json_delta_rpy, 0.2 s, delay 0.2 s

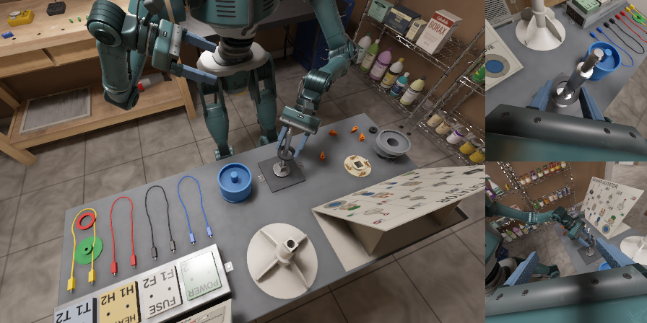R 319 -166 384, 23 86 -46, 96 -28 -5, 110. L 460 2 133, 42 -55 -73, -80 -60 0, 51. Base. Camera 792 -253 676, -53 17 -83, 35 94 -3

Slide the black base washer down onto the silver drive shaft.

{"left": {"position": {"x": 0.5, "y": 0.4, "z": -16.4}, "grip": 0.43}}
